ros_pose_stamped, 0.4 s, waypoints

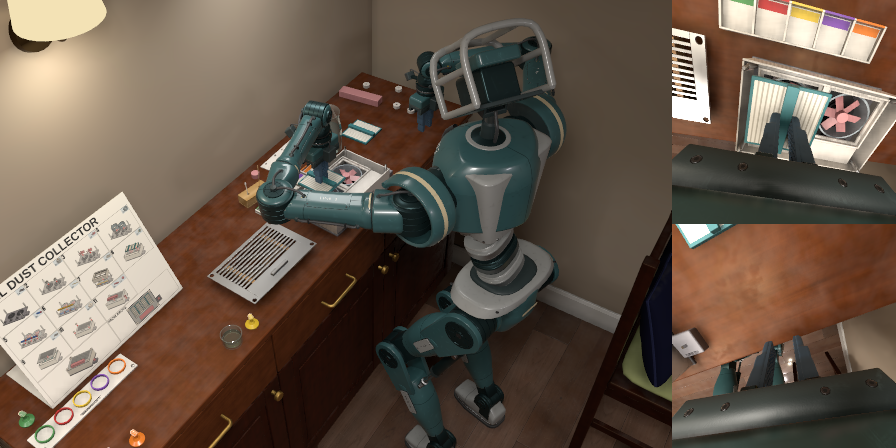R 425 -250 91, 0 0 -100, 6 -100 0, 25. L 445 155 117, -1 0 -100, 17 -99 -1, 13. Base. Camera -692 1093 1359, 54 -47 -70, -68 -73 -4
right_pose: {position: {x: 0.4254, y: -0.2505, z: 0.0915}, orientation: {x: -1.000, y: -0.032, z: -0.001, w: 0.001}}
right_gripper: {position: 0.0248}
left_pose: {position: {x: 0.4445, y: 0.1550, z: 0.1174}, orientation: {x: -0.996, y: -0.085, z: 0.003, w: 0.002}}
left_gripper: {position: 0.0128}
base: {forward: 0.0000, left: 0.0000, turn_left: 0.000}

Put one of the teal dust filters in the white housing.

right_pose: {position: {x: 0.4253, y: -0.2501, z: 0.0916}, orientation: {x: -0.999, y: -0.032, z: -0.001, w: 0.001}}
left_pose: {position: {x: 0.4449, y: 0.1521, z: 0.0882}, orientation: {x: -0.996, y: -0.085, z: 0.002, w: 0.000}}
left_gripper: {position: 0.0004}
base: {forward: 0.0001, left: 0.0000, turn_left: 0.000}
